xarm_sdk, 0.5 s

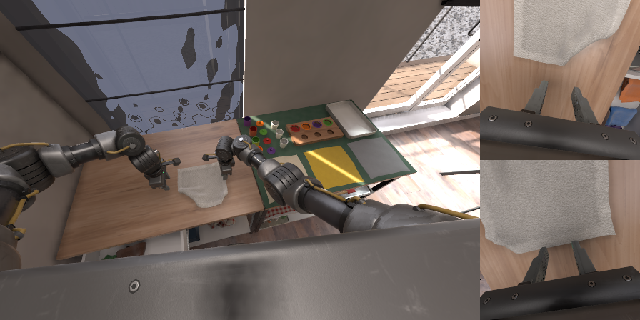R 537 32 767, -2 11 -99, 99 14 -1, 42. L 475 282 842, 5 1 -100, -100 -7 -5, 43. Base. Head -6 57. Camera 120 -7 1533, 54 -5 -84, -10 -99 0
right.set_servo_cartesian([536.5, 32.2, 767.1, -179.7, -6.3, 97.8])
right.set_gripper_position(324)
left.set_servo_cartesian([475.4, 282.0, 841.9, -177.3, 0.3, -85.8])
left.set_gripper_position(329)
base.move(0.0, 0.0, 0.0)
head.move(-5.7, 57.3)

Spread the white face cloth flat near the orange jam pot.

right.set_servo_cartesian([521.5, 49.5, 756.6, -179.7, -6.2, 97.6])
left.set_servo_cartesian([475.4, 281.9, 842.0, -177.3, 0.3, -85.8])
